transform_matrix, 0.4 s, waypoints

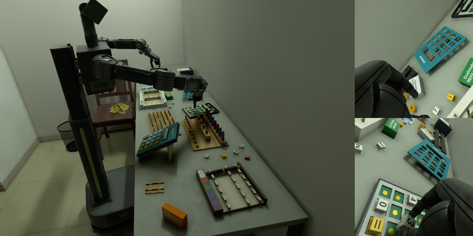R 569 -159 61, -9 4 -100, 38 92 0, 7, tips 13 26 105, 13 53 106, 6 37 56, -8 35 50, -18 34 46. L 475 320 212, 0 0 -100, -91 42 0, 17, tips 13 -18 105, 13 -60 106, 5 -37 62, -8 -34 56, -18 -33 50. Base. Camera 28 -1350 640, 30 84 -45, 93 -36 -7
right matrix: -0.919 0.384 -0.090 0.569 0.382 0.923 0.041 -0.159 0.099 0.004 -0.995 0.061; gripper: 0.007; thumb: 0.013 0.026 0.105; index: 0.013 0.053 0.106; middle: 0.006 0.037 0.056; ring: -0.008 0.035 0.050; little: -0.018 0.034 0.046
left matrix: -0.424 -0.906 -0.002 0.475 -0.906 0.424 0.002 0.320 -0.001 0.003 -1.000 0.212; gripper: 0.017; thumb: 0.013 -0.018 0.105; index: 0.013 -0.060 0.106; middle: 0.005 -0.037 0.062; ring: -0.008 -0.034 0.056; little: -0.018 -0.033 0.050
base: 0.000 0.000 0.000

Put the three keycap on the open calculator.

right matrix: -0.991 0.077 -0.108 0.563 0.076 0.997 0.010 -0.158 0.108 0.001 -0.994 0.050; gripper: 0.000; thumb: 0.013 0.034 0.103; index: 0.014 0.046 0.104; middle: 0.005 0.037 0.057
left matrix: -0.427 -0.904 -0.002 0.475 -0.904 0.427 0.004 0.320 -0.003 0.004 -1.000 0.212; gripper: 0.018; index: 0.012 -0.059 0.105; little: -0.018 -0.033 0.051
